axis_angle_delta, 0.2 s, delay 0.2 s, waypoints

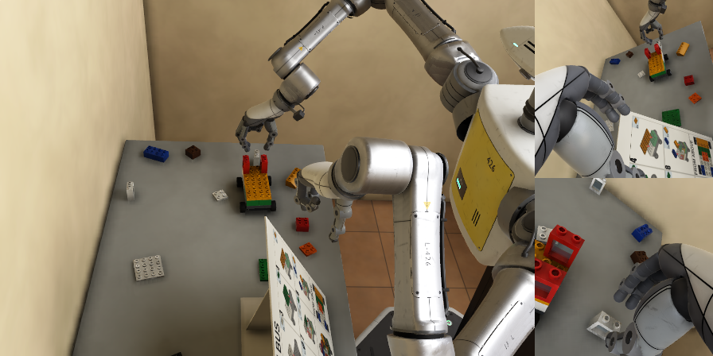R 562 -398 66, 0 0 -100, 100 -8 0, 37, tips 14 24 134, 25 77 136, 6 77 135, -11 44 71. L 479 181 370, 0 0 -100, -45 89 0, 67, tips 12 -9 134, 25 -92 136, 7 -92 135, -11 -43 71. Base. Camera 641 878 1076, -7 -75 -66, -100 4 6

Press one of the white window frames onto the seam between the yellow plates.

right position: 0.0 0.2 -2.2; gripper: 2.4; thumb: 0.1 0.6 0.0; index: 0.0 -0.9 0.0; middle: 0.0 -0.5 0.0; ring: 0.0 -0.1 0.0
left position: 0.0 0.1 0.0; rotation: -0.10 0.50 -0.86 0.2; gripper: 6.8; thumb: 0.0 0.1 0.0; index: 0.0 0.0 0.0; middle: 0.0 0.0 0.0; ring: 0.0 0.0 0.0
base: 0.0 -0.1 0.0
